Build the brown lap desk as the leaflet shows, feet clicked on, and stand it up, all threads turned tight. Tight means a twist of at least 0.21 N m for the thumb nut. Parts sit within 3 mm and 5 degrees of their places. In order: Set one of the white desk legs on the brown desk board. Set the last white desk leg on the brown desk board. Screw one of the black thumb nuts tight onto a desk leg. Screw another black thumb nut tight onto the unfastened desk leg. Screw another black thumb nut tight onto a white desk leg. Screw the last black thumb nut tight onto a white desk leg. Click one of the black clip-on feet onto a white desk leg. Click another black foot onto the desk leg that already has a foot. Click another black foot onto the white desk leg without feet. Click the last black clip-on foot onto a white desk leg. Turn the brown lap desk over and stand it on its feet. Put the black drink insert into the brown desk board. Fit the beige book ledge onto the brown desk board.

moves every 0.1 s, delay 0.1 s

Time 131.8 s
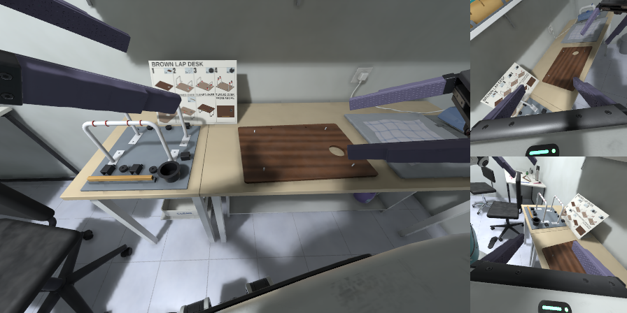C547 R553542309422548541542490590128e626577255 L472519308551553568563531429128e380530251 E485547

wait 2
R499500501
R498500503499500501500e499500504
R497501505498501501500e498500507
R496501506497501501500e498500509
R494501508496501501500e498499511
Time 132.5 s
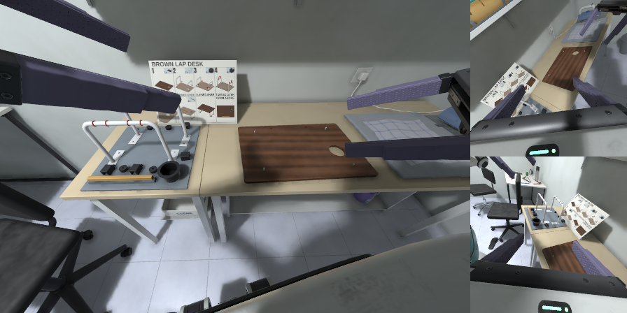C547 R552542310422548541542492590128e625577257 L472519308551553568563531429128e380530251 E485547

R493502510495502501500e497499513
R492502511495502502500e496499514
R490502512494502502500e496499516
R489503514494503501500e495497519
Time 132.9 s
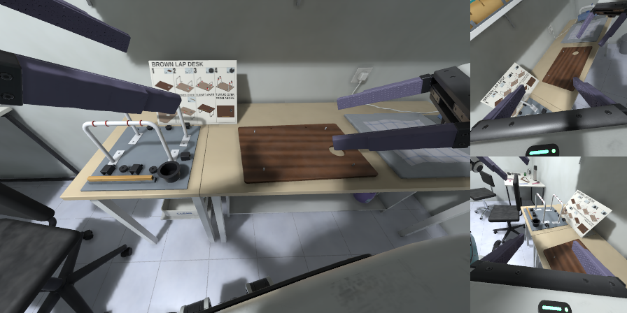C547 R549543314422549539544499590128e624577262 L472519308551553568563531429128e380530251 E485547

R488503515494503500500e495496520
R487503515493504500500e494494520
R486504516493505499500e494493521
R485505517493505499500e494492521
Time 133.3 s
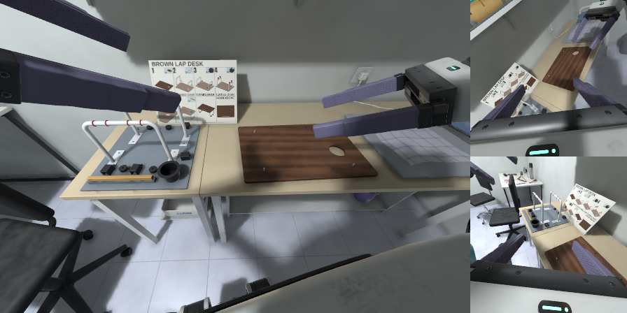C547 R543545321424553537549510587128e621573273 L472519308551553568563531429128e380530251 E485547

R486505518493506498500e494490521
R486505518493507497500e494488521
R486506518494507497500e494487520
R488506519494508496500e494487520
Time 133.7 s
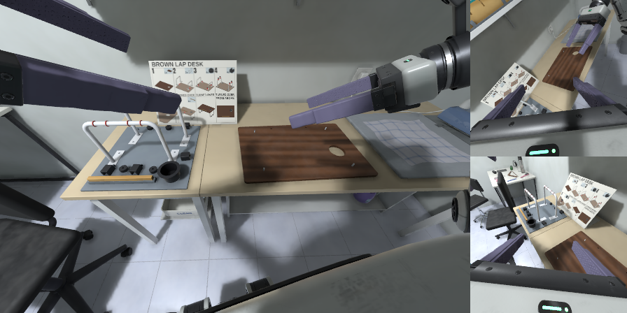C547 R536547329430561537557517580128e619568282 L472519308551553568563531429128e380530251 E485547

R490506520495510496500
R492507520496511495500
R494507520497511495500e496482514
R496506520497511495500e497480513
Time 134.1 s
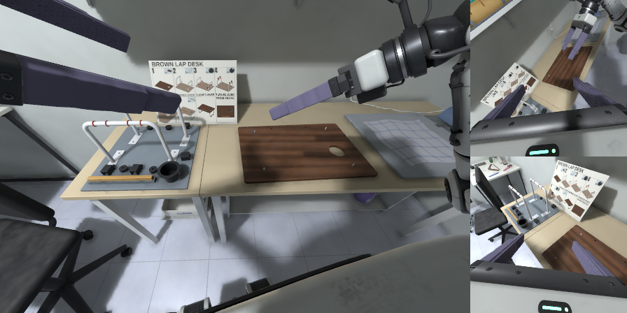C547 R532550338441568542570518569128e617560290 L472519308551553568563531429128e380530251 E485547

R499506520498512495500e498480511
R502505520499513495500e497481510
R504504520500513495500e500481507
R506504520501512495500e501481505
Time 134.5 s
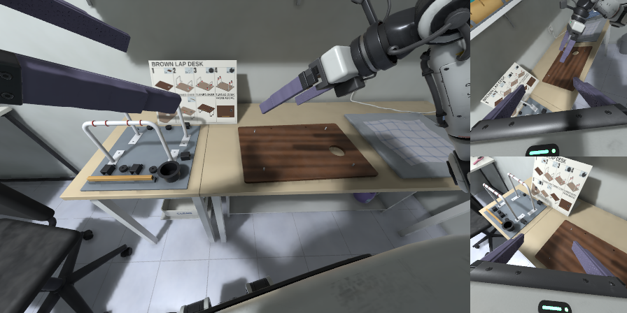C547 R532552347455574550583514554128e615551295 L472519308551553568563531429128e380530251 E485547

R509503519501512496500e500483504
R510501518501512496500e500484504
R511500516502511496500e500485503
R511500515503511497500e501486501
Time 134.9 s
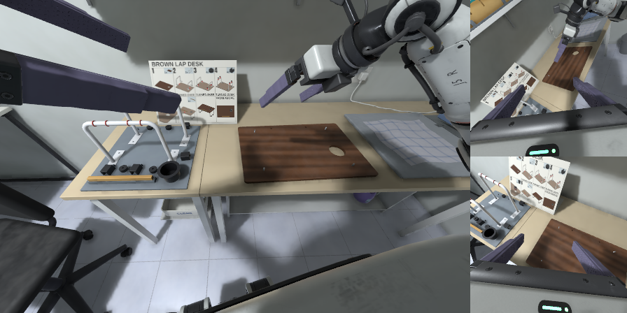C547 R536553356471576558592507538128e615543297 L472519308551553568563531429128e380530251 E485547

R511499513503510498500e501487500
R511499512502508498500e501490500
R510499510502507498500e499491501
R509499508502506498500e500491500
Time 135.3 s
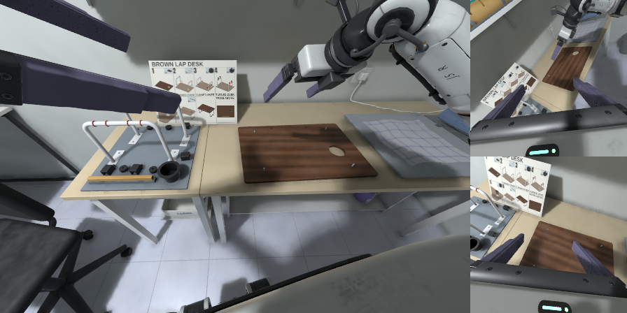C547 R541553362482574564597502524128e615539297 L472519308551553568563531429128e380530251 E485547

R507499506502505499500e500494500
R505499504501503500500e499495500
R502499502500501500500
hold
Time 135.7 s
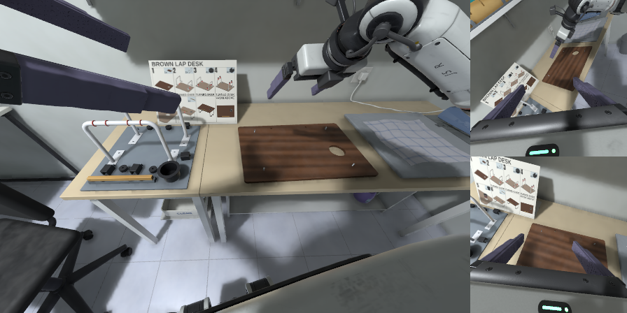C547 R543553364487573567598500518128e616537297 L472519308551553568563531429128e380530251 E485547

hold
R500501500500500500460 L498502501500499500460
R500500500500500500460 L488510504498493498460
R500500500500500500460 L478519507495486497460
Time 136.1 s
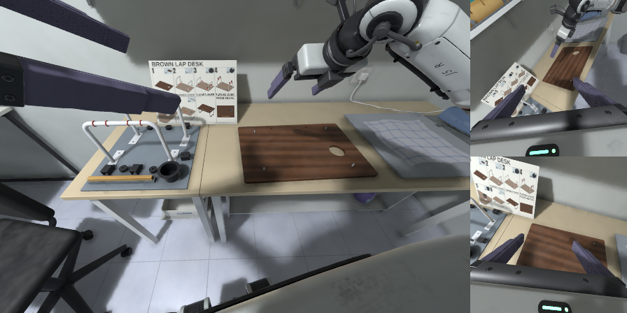C547 R544553364488573567598500518125e616537297 L470521309549553569566530431128e379531249 E485547

R499500500500500500460 L472523509494483497500
R500500500500500500460 L470525510494482496500
R500500500500500500476 L469526510494481496460
L469526509493481497470
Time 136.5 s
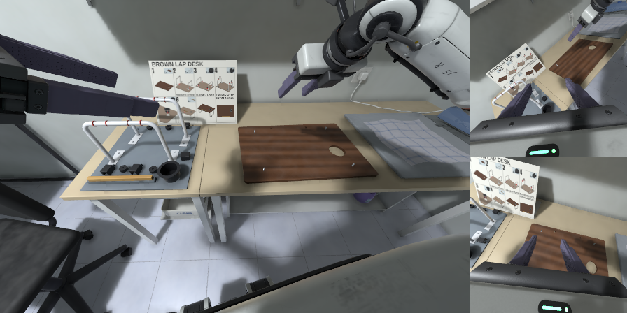C547 R544553364488573567598500518060e616537297 L459530312534556575582521447079e376533245 E485547

L470525508493482497500
L469525509494482496500
L469526508494482496500
L470526508494481497500
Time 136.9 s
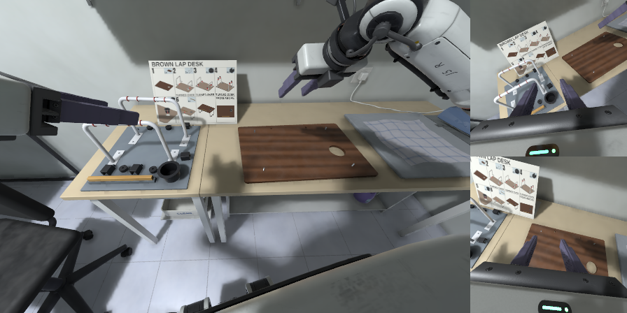C547 R544553364488573567598500518060e616537297 L444543317515563576596510473060e374537239 E485547

L470525508494481497500
L470525507493482497500
L469526507493482496500
L471525507494482496500
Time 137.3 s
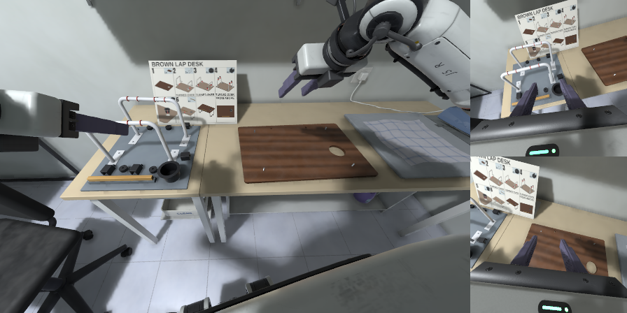C547 R544553364488573567598500518060e616537297 L432553320499570572600504497060e374539239 E485547

L473524506494483497500
L477520505495485498500
L486512503498491499500
hold
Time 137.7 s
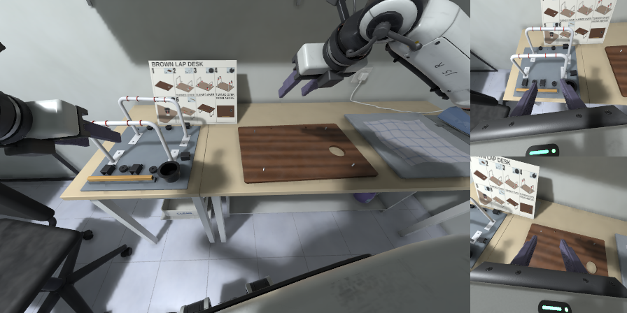C547 R544553364488573567598500518060e616537297 L421563322486575564598500521060e374543239 E485547

L500500500500500500500
hold
hold
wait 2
B499500498
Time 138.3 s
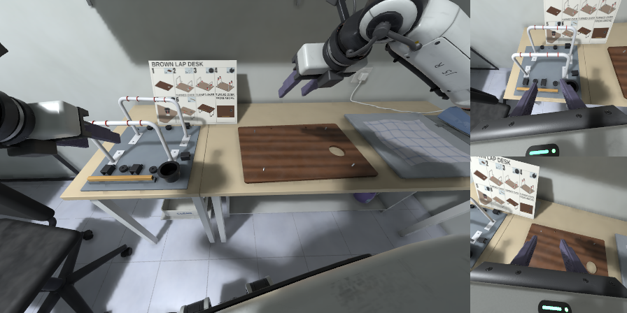C547 R544553364488573567598500518060e616537297 L421563322486575564598500522060e374543239 E485547

B498500491
B495500482
B492500472
R501500499 L501499500 B490500463
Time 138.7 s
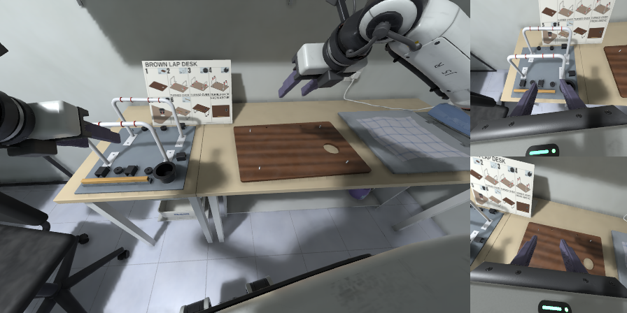C547 R544553364488573567598500518060e616537297 L421563322486575564598500521060e374543239 E485547

R502500499 B488501455
L501500500 B486501448
B484501441
B483501435
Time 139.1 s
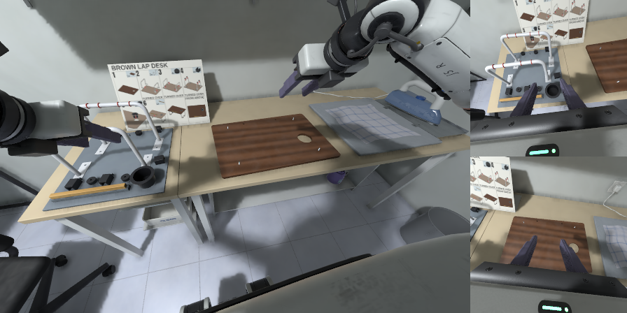C547 R544553364488573567598500518060e614537300 L421563322486576564598500522060e373543237 E485547

B481501430
B480501426
R501500499 L501499500 B479501423
B479502421
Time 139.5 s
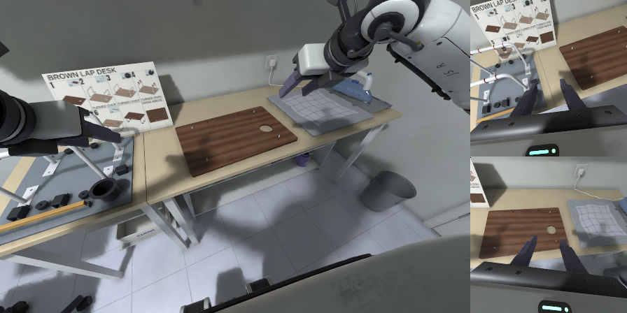C547 R544553364487573567598501518060e616537296 L421563322486576564598500522060e374543240 E485547

B479502421
R500499500500501499500 B479502421
B479501423
R500500500500500500500 L500500500 B480501426
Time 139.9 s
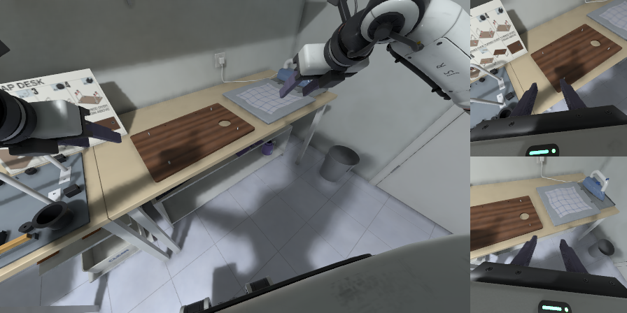C547 R544553364488573567599500517060e613537301 L421563322486576564598500522060e373543237 E485547

B481501430
R499500500 B483501435
B484501442
B486501449
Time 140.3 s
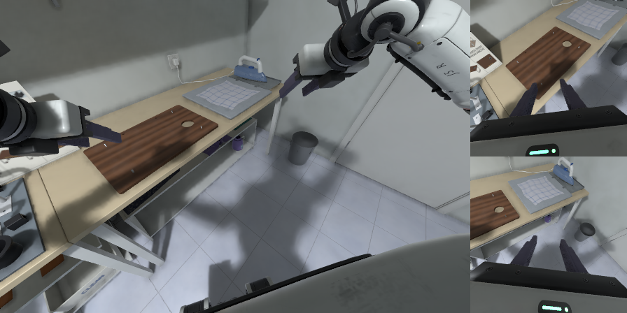C547 R544553364488573567598500518060e616537296 L421563322486576564598500522060e374543240 E485547

R499500500 L499500499 B488501456
B491500464
B493500473
B495500482
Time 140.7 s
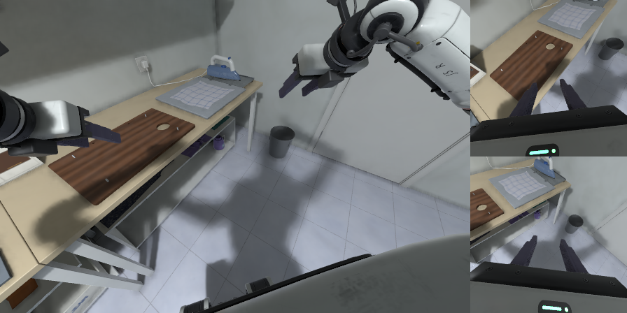C547 R544553364488573567598500517060e616537297 L421563322486575564598500522060e374543240 E485547

R499500500 L499500500 B498500491
R498500501 B503500497
L499501500 B512500497
B523500493
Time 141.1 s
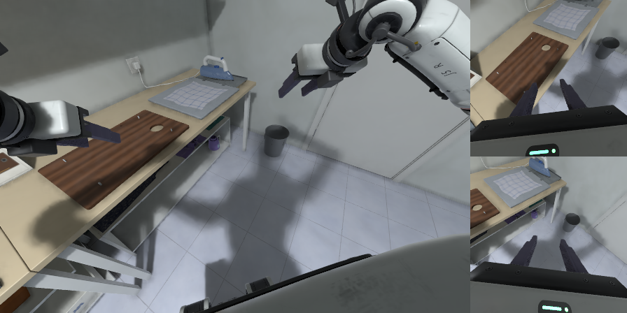C547 R543553364488573567598500518060e615537297 L421563322486575564598500522060e374543239 E485547

B534500489
B543499486
B550499483
B557499481
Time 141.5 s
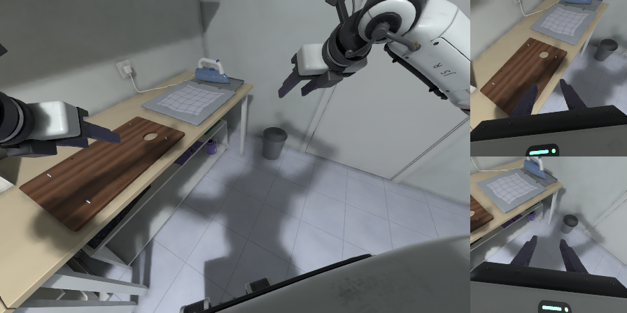C547 R543552364488573567598500517060e616537295 L421563322486575564598500521060e374543236 E485547

B562499480
B564499479
R501501500 B565499478
R501500499 L501499500 B564499479
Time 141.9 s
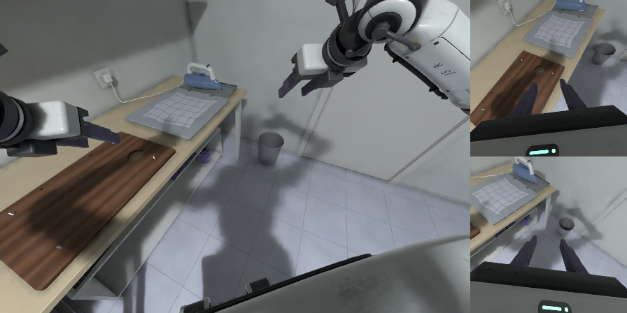C547 R544553364488573567598500517060e615537297 L421563322486575564598500521060e374543239 E485547

B561499480
L500500500 B557499481
B551499483
B543499486
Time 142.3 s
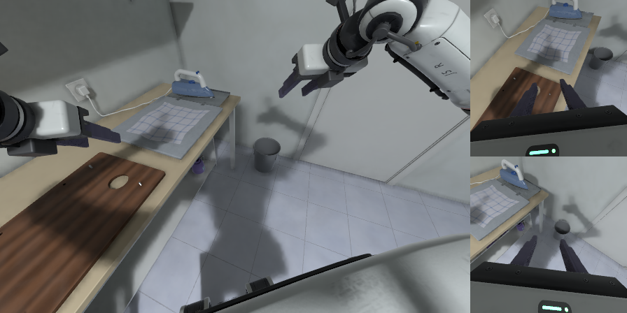C547 R544553364488573567598500517060e616537295 L421563322486576564598500521060e375543236 E485547

B534499489
R500499499 B524500492
B514500495
B504500500
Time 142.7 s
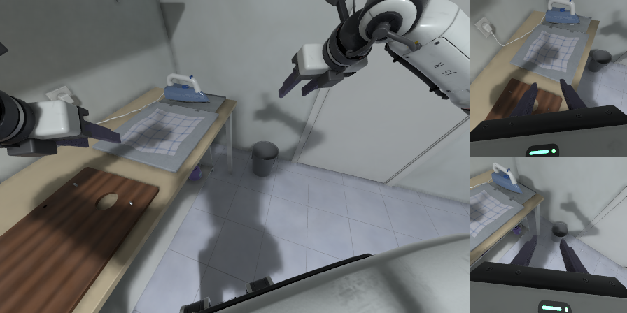C547 R544553364488573567598500517060e616537296 L421563322486576564598500522060e374543238 E485547

R500499499 B500500508
B500500519
B502500531
R499500501 L498501500 B503500542
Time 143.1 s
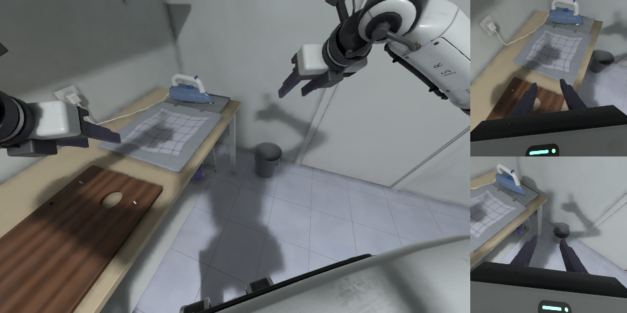C547 R543553364488573567598500517060e615537297 L421563322486575564598500522060e374543239 E485547

R499500500 B503500551
R499500500 L499500499 B504500558
R499500500 B504500565
R499500500500499500500 B504500571
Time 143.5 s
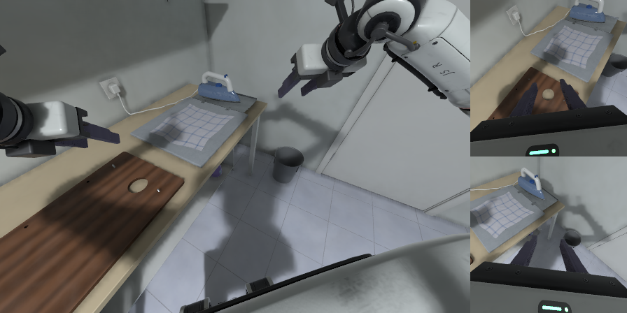C547 R543553364488573567598500517060e617537294 L420563322486575564598500521060e374543242 E485547

B504501574
R500500500 B504501576
B504500576
B504500575
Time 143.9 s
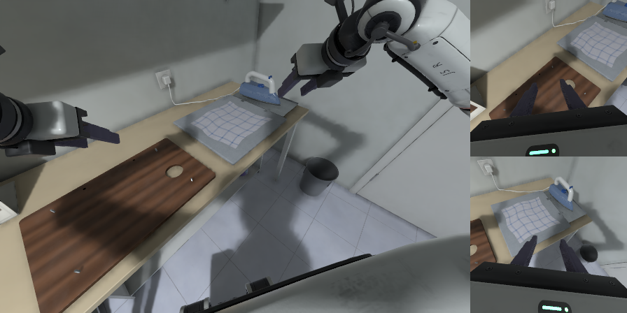C547 R543553364487573567598500518060e618537294 L420563322486575564598500521060e375543242 E485547

B504500572
B504500567
B504500560
B503500552
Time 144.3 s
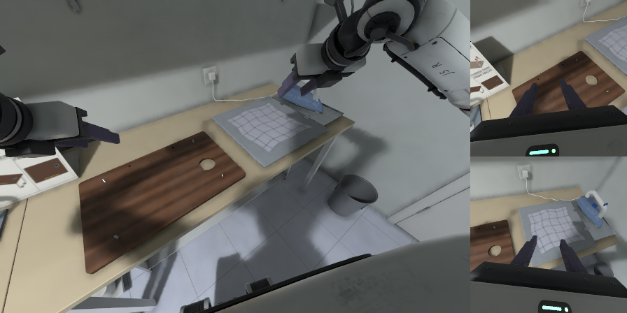C547 R543553364488573567598500518060e615537297 L420563322486575564598500521060e374543239 E485547

B502500543
R501499499 B502500533
B501500523
R502500500 L501500501 B500500511
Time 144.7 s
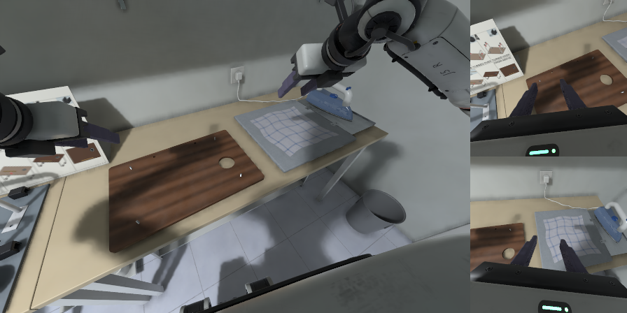C547 R543553364488573567598500518060e615537297 L420563322486575564598500521060e374543239 E485547

R502500500500501500500
hold
hold
hold
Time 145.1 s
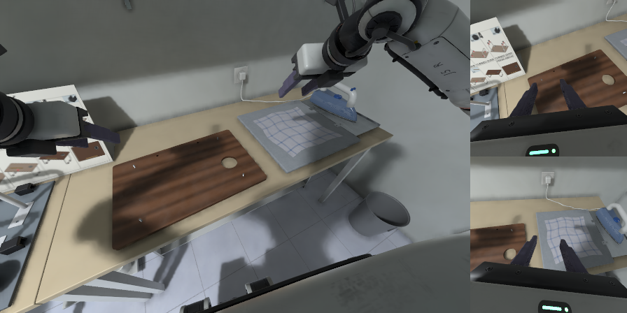C547 R544553364488573567598500517060e615537297 L420563322486575564598500522060e374543239 E485547

hold
E510499
E535498
E569496
E597494
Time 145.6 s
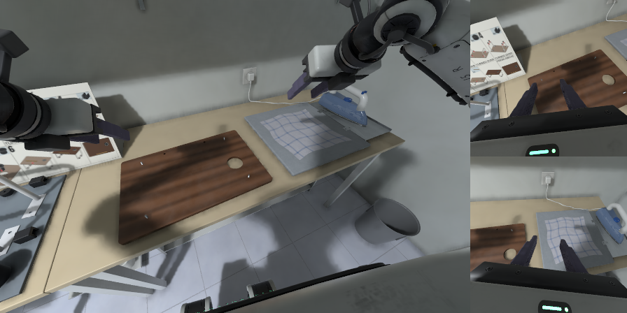C547 R554553360494573568600500509060e620537288 L428563328491575565599500513060e375543249 E489547

E611493
E605493
E580495
E547497
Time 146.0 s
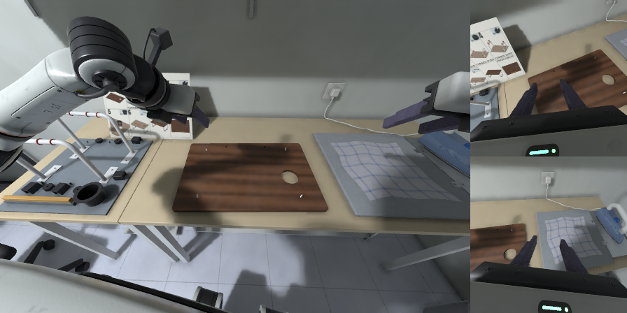C545 R610553319527573563592500461060e634538224 L484564351523575561594500465060e399543307 E518545

hold
hold
hold
hold
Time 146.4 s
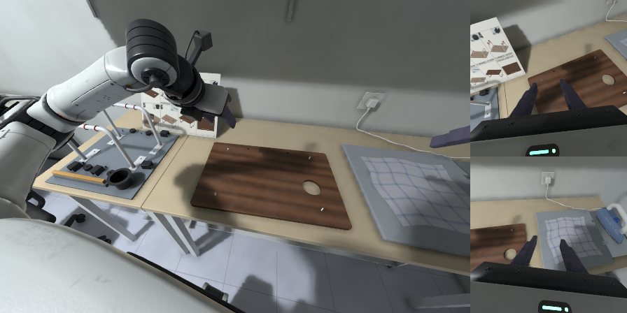C545 R616553311531573560589500454060e633538214 L493564352528575560591500458060e406543314 E522545

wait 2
L485500506499494497495
L470501513499488493500
L461501516499485491500
L459501517498484491500
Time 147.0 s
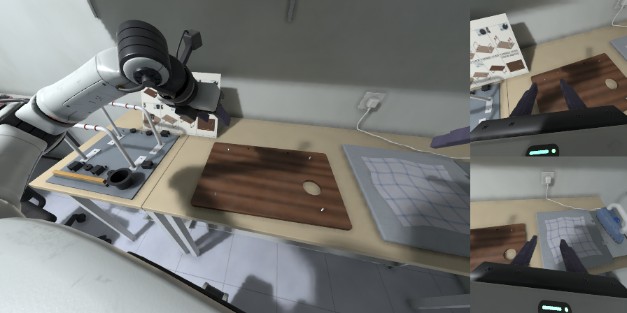C545 R616553311531573561589500454060e633538214 L484564356526574562595493469055e396544308 E522545

L458501517498484491500
L458501518498484491500
L457501518498483490500
L457501517499483490500
